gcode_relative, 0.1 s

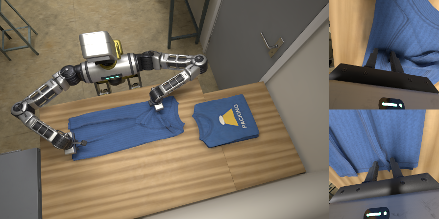R 404 -280 22, -14 0 -99, 99 -1 -14, 34. L 274 215 27, -11 0 -99, 98 14 -11, 34. Base. Camera 770 114 1223, -36 11 -93, 24 97 3

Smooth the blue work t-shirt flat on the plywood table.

T1 G91 G1 X0.3 Y0.1 Z4.6 A-0.3 B-0.4 C0.0 S33.6
T2 G91 G1 X0.9 Y-0.3 Z4.5
